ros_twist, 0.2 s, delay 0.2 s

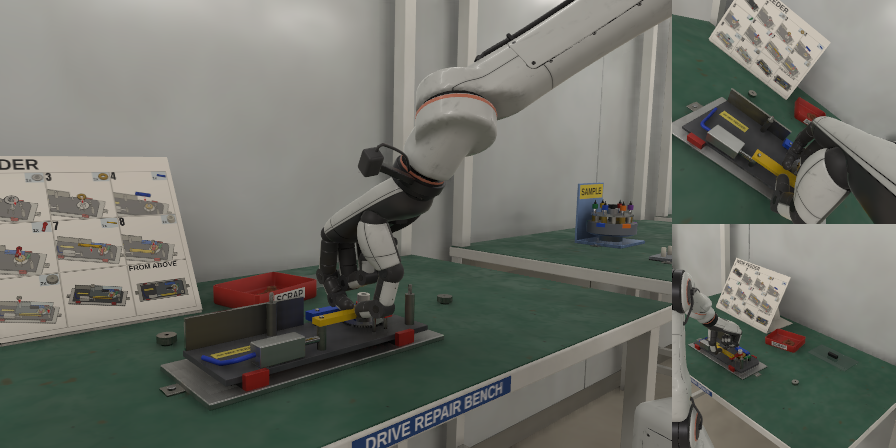R 362 469 54, -1 1 -100, 94 34 0, 1, tips 25 51 154, 26 83 156, 9 63 90, -14 60 80, -31 59 72. Camera -282 726 259, 94 -33 -12, -33 -94 0

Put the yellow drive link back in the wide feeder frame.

twist: {linear: {x: 0.000, y: 0.000, z: 0.000}, angular: {x: 0.00, y: 0.00, z: 0.00}}
gripper: {position: 0.000}
thumb: {thumb_x: 0.000, thumb_y: 0.000, thumb_z: 0.000}
index: {index_x: 0.000, index_y: 0.000, index_z: 0.000}
middle: {middle_x: 0.000, middle_y: 0.000, middle_z: 0.000}
ring: {ring_x: 0.000, ring_y: 0.000, ring_z: 0.000}
little: {little_x: 0.000, little_y: 0.000, little_z: 0.000}
